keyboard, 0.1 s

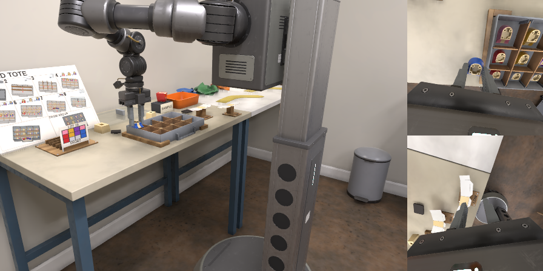R 198 274 1578, 0 100 0, 99 0 -12, 36. L -251 334 1098, 0 100 0, 70 0 72, 31. Base. Camera 425, 0 33 94, 100 -1 0

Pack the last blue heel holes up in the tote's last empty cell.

L> d17 r2 w16 q1 x6
